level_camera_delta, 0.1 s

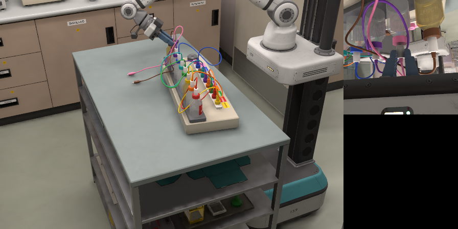R -19 750 1705, 78 61 -12, 16 0 99, 14. Base. Camera 924, -1 55 84, 100 3 0

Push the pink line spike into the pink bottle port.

R500514500500500501486 B500500500
